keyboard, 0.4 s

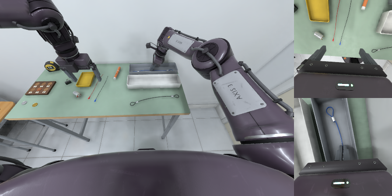R 33 473 581, -37 93 3, 8 0 100, 2. L -294 345 348, 0 100 0, 100 0 3, 110. Camera 1292, 0 83 56, 100 0 0

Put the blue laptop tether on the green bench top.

R> r6 x2
